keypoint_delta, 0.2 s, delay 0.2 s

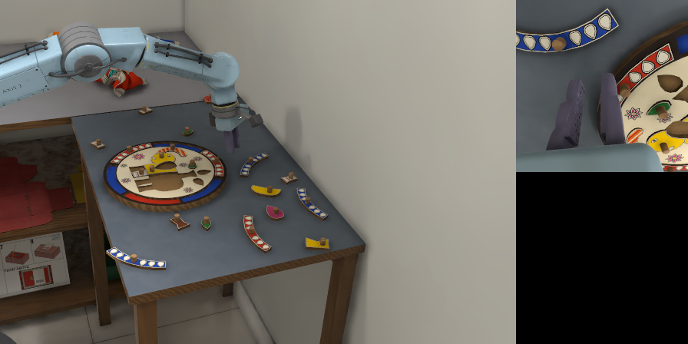R -20 766 1342, 18 98 -9, -42 -1 -91, 18. Base. Camera 831, 3 53 85, 100 -6 0

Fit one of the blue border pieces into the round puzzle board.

R516513524544484482544485482
